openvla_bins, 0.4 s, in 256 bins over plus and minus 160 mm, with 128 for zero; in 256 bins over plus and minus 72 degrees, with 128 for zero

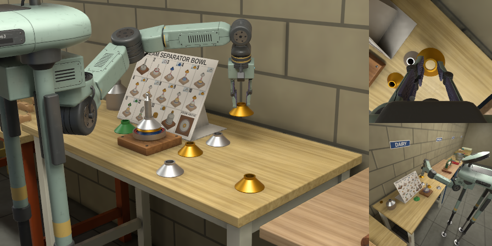R 192 -77 1837, 6 84 53, 99 1 -12, 31. Base. Camera 645, -3 -95 -31

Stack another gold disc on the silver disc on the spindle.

61 100 118 128 128 128 42 128 128 128
